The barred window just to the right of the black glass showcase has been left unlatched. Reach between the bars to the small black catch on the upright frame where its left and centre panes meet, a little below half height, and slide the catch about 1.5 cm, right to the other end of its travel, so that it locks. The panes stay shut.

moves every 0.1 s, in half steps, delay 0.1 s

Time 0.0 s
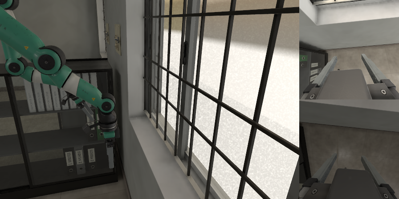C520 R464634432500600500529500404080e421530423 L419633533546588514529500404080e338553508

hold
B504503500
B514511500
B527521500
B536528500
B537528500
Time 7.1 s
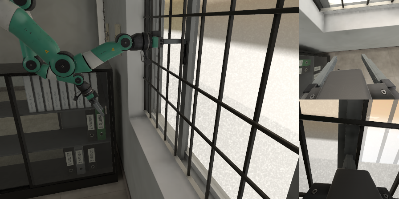C520 R539518477596500529529500404000e424537443 L430634550546588514529500404080e349553525

hold
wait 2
R500508500
R500518500
R500530500
R500534500
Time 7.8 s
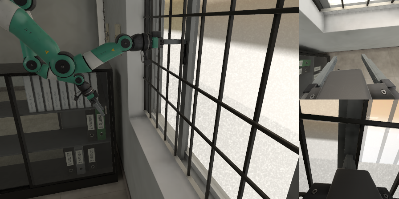C520 R539519477596500529529500404000e424537443 L430633550546588514529500404080e349553525

R500542500
R500552500
R500558500
R500536500
R500538500
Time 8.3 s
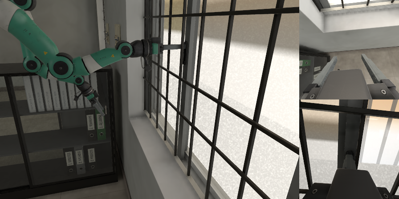C520 R539523477596497529529500404000e422539442 L431633550546588514529500404080e349553525

hold
hold
hold
R500528500
R500518500
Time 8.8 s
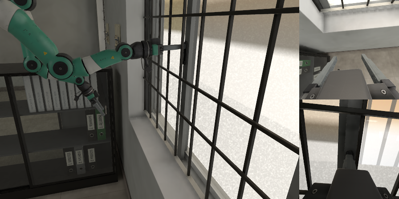C520 R539523477596495529529500404000e422539442 L431633550546588514529500404080e349553525

R496508499
R488500496
R468498490
R446498483
R421496476
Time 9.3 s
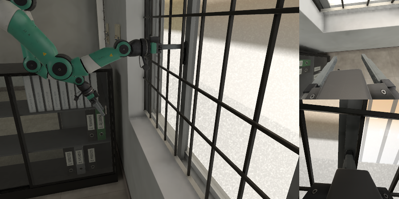C520 R536523476596500529529500404000e421540442 L430633550546588514529500404080e349553525

R408498471500500500540
R402500469500500500540
R407500472500500500540
R423498477500500500540
R440498481500500500540
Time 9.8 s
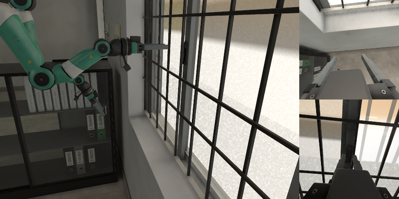C520 R517523470596500529529500404030e407548438 L430633550546588514529500404080e349553525

R462498488501500498540
R476500493500500500528
hold
hold
hold
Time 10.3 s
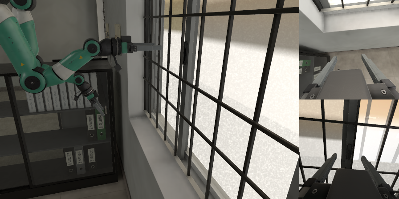C520 R510523468596501529529500404080e399550435 L430633550546588514529500404080e349553525

hold
hold
hold
hold
hold
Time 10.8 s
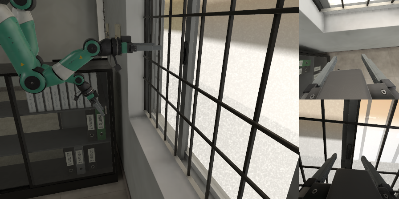C520 R510523468596501529529500404080e399550435 L430633550546588514529500404080e349553525

hold
hold
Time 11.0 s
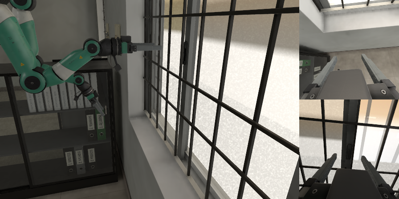C520 R510523468596501529529500404080e399550435 L430633550546588514529500404080e349553525

hold
hold
hold
hold
hold
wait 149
done
